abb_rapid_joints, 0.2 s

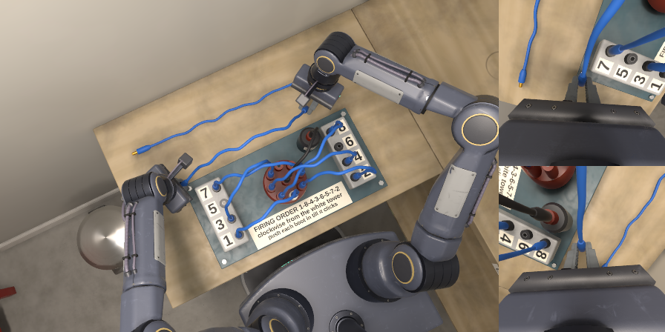R joints 20 45 42 78 -34 79 -95, 519 -158 98, -14 22 -97, 85 53 0, 14. L joints 16 25 17 99 -17 54 -67, 477 218 91, 7 -22 -97, -97 -26 -1, 14. Torso joints 513. Base. Camera 296 116 1138, 14 -7 -99, -44 -90 0
T_ROB_R: MoveAbsJ [20.1,44.9,42.1,78.2,-33.8,78.6,-94.6], vmax, fine, tool0;
T_ROB_R: g_MoveTo 13.6;
T_ROB_L: MoveAbsJ [15.8,24.8,16.9,98.9,-17.4,54.4,-66.6], vmax, fine, tool0;
T_ROB_L: g_MoveTo 13.6;
Set_torso [513.4];
Set_base [0.0,0.0,0.0];

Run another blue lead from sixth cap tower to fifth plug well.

T_ROB_R: MoveAbsJ [18.5,49.7,44.1,74.7,-31.3,82.3,-99.9], vmax, fine, tool0;
T_ROB_R: g_MoveTo 0.0;
T_ROB_L: MoveAbsJ [22.8,22.7,20.5,101.8,-9.5,52.0,-76.0], vmax, fine, tool0;
T_ROB_L: g_MoveTo 0.0;
Set_base [-0.2,-0.1,0.0];
